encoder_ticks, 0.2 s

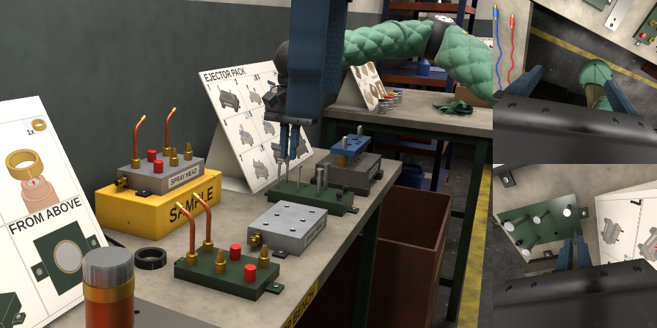R joints 126 56 -119 118 -72 83 -24, 663 -280 97, 0 0 -100, 98 -17 0, 10. L joints 148 73 -109 115 -58 116 -133, 515 453 351, 0 0 -100, 0 -100 0, 110. Torso joints 505. Camera 465 835 403, 25 -93 -28, -96 -27 4
3486,2684,698,3389,1230,2996,1774,10,3731,2883,810,3360,1383,3365,530,110,505

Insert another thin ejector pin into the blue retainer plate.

3498,2681,691,3387,1238,2996,1771,0,3731,2883,811,3360,1383,3365,530,110,504
